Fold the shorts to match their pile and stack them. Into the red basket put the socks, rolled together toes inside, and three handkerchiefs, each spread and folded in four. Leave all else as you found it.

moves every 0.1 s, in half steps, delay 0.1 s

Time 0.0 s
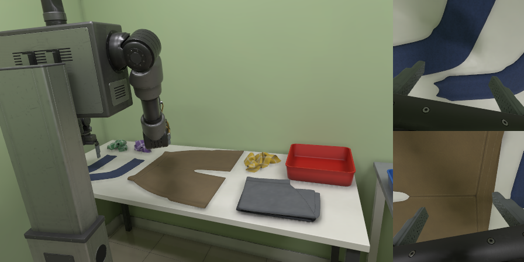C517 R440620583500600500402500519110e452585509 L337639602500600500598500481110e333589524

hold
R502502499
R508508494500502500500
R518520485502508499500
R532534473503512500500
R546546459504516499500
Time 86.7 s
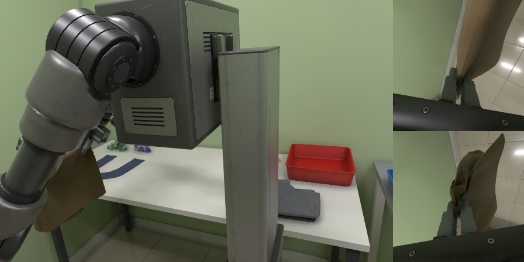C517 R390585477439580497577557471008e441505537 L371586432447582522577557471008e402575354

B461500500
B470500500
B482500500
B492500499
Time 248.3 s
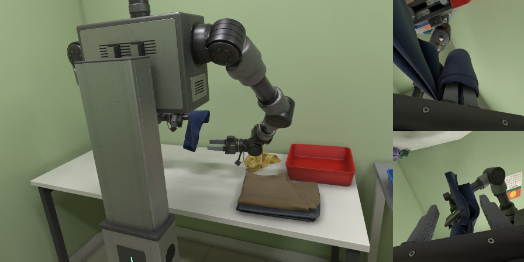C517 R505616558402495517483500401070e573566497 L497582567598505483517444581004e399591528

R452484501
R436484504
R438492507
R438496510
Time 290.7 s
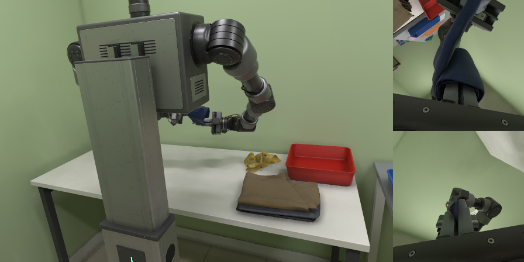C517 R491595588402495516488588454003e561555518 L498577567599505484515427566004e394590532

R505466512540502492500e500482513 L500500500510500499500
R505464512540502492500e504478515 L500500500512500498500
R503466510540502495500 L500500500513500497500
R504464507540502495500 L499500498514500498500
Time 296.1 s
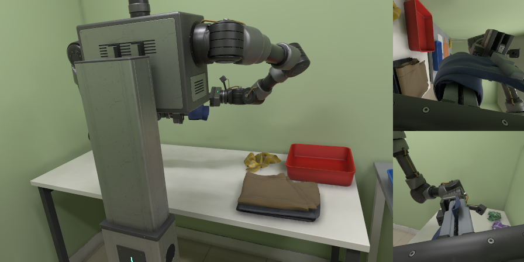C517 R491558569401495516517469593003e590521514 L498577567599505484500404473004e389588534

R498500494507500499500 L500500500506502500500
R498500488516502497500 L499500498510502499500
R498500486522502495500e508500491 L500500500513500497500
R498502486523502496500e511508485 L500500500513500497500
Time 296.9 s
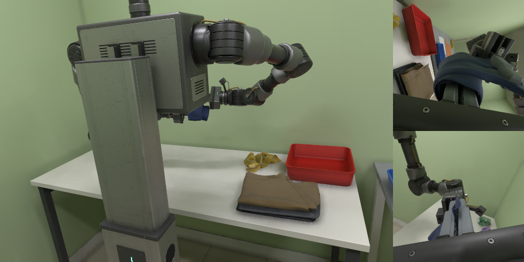C517 R490559565401495516517448584003e591522512 L498577567598506484499408460004e388588535

R497504487523502496500 L497500500513502497500
R498504486523502496500 L500500500514502498500
R499506483527502495500 L500500500519500497500
R497510481532502494500 L500500500523500496500
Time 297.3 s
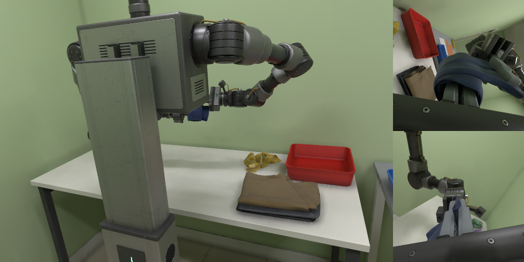C517 R490560562402495517516433573003e592521512 L498577567598505483496413450004e388588536

R496512480523500496500 L500500500525500495500
R496514480 L500500500525502495500
R497512481 L498500501525502495500
R497514484 L498500501526502497500
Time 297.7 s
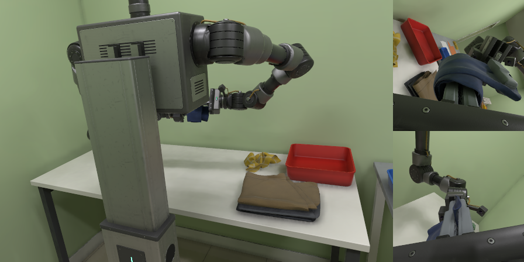C517 R489562559401495516515426566003e592522511 L498577567598505483493422438004e387587536

R498514486 L500500500526500497500
R497516487 L500500500526500497500
R497516487 L500500500525500495500
R498518488 L500500500525502495500
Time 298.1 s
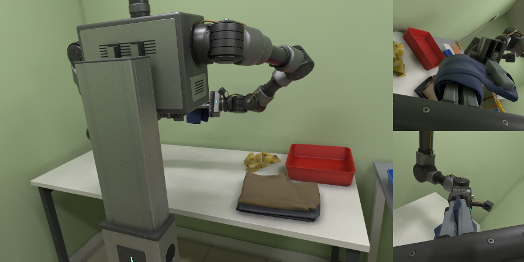C517 R489565556401495516515426566003e592524510 L498577567598506484491434425004e386587537

R498518491 L500500500525502495500
R499518493 L498498501525500495500
R498518494 L498498501525500495500
R499518496 L498500501523500496500
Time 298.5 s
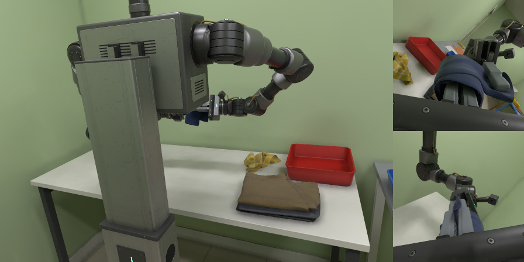C517 R489569555401495516515426566003e591527510 L497577567598505484488450414004e385587537

R499512496 L500500500516500497500
R500506497 L501498502507500499500
L501498502
hold
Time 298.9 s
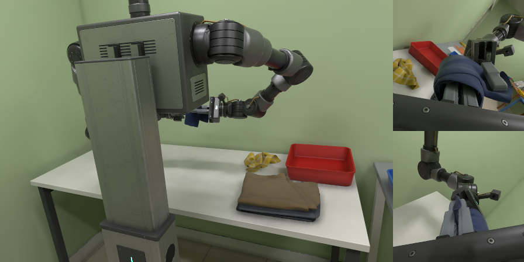C517 R488570554401495516515426566003e591528510 L498577567598506484488456411004e385586537

R500502500500500500500
hold
hold
R502500499
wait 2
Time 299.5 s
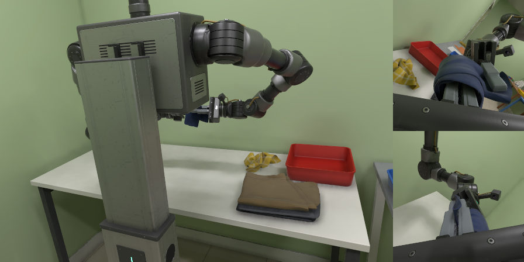C517 R489570554401495516515426565003e591528510 L498577567598506484488456411004e385586538

hold
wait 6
R499508496 L498498501513500497500
R498516494 L498498501529502494500
R498520494 L500498500538502492500
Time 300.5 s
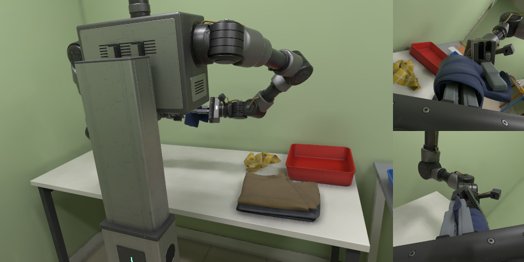C517 R488571554401495516515426565003e591528510 L497577567598506484487462409004e384586538

R499520493 L500498500538502492500
R499520493 L501498502538502492500e500500500
R499520493 L500496503536502493500
R498514494 L500496503525500495500
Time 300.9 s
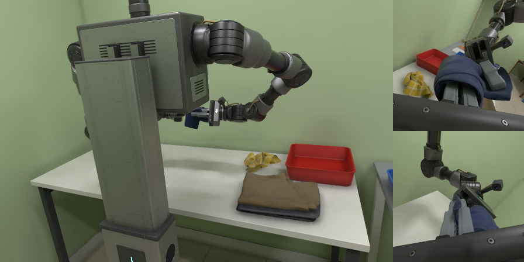C517 R488574553402494516515426565003e590531509 L498577566598505483484487402004e383586538

R499508496
hold
hold
hold
R499516493499500498515e494508502
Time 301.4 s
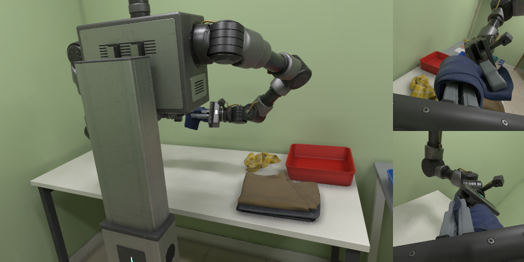C517 R488575553402494516515426565003e590532509 L497577567598505484484495401004e383586538

R498530488e491514502
R497534484
R500526487
R500522484
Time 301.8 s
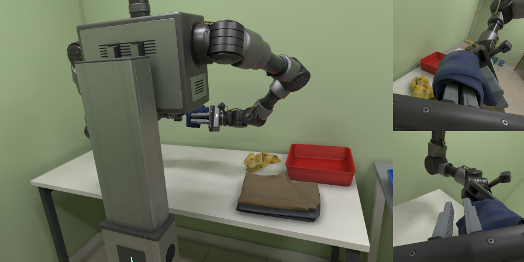C517 R488580551401495516515426565018e588534509 L497577567599505484484494401004e383586538

R501522483
R501516476493500501500
R501510470484500503500
R502504465480500504500
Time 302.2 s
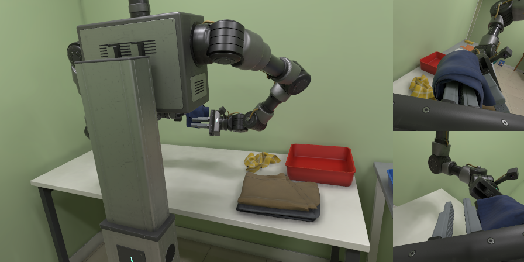C517 R488584546402495517515429569018e589537507 L497577567599505484484494401004e383586538

R502504462480498504500
R502504462480498504500e518510469
R503504466483498504500
R502502477488500502500
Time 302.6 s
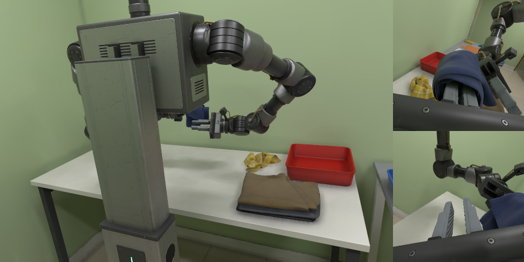C517 R488585539402495517516440578018e592539502 L497577567599505484484494401004e383586538

hold
hold
hold
hold
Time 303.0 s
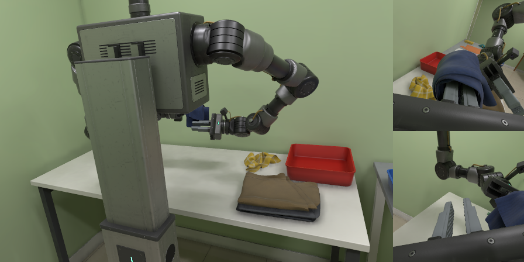C517 R488585538402495517516441579018e593539501 L497577567599505484484494401004e383586538

hold
R507498502487506503540 L502504499
R512496505473514505540e517510465 L503510500500496500500
R515496506463520505540e524516448 L504512502
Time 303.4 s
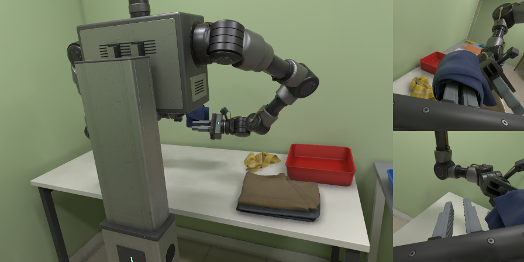C517 R489585538402495521521448583022e594539498 L498578567599505484485494401004e383586538

R515496506461520507540 L504512502500494500500
R515496506463520505540 L505512503
R516496507463520505540 L505514503498494501500
R516496507463520505540 L504512505
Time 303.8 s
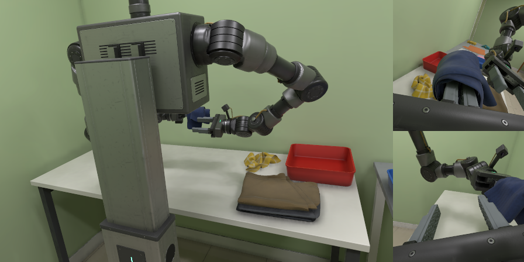C517 R492584539406499535534472590080e598541490 L499580568599505488488494401004e384587536

R515496506464518507528 L503512503500494500500
R515496506464520507500 L503512503500494500500
R517498504463520505500 L504512502
R517498504463520505500 L504512502500496500500
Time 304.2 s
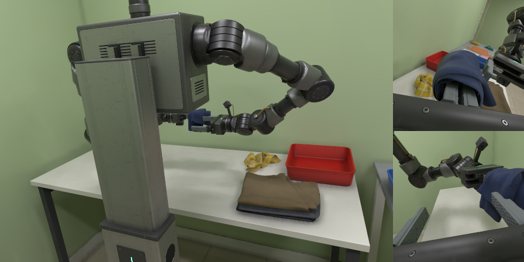C517 R495584541411505546545494589108e600540486 L499582568599505491491493401004e384588534

R516498507465518506500 L504512502500494500500
R515498506464518507500e511484488 L504514505498494501500
R517498504463520505500e511482491 L504512505498494501500
R517498504463520505500 L503512503
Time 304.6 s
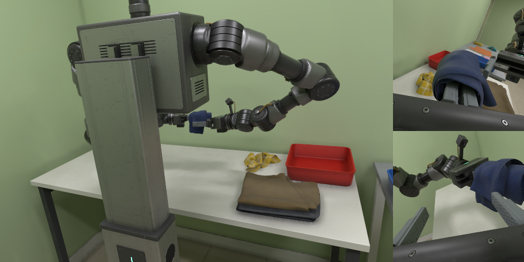C517 R499583542418515555558520579108e603537482 L500585569600506494495492400004e385588532

R517500504464520504500 L503512500500496500500
R517498504465518506500 L504512502500494500500
R518498503463520505500 L505514503
R517498501463520505500 L504512505498494501500
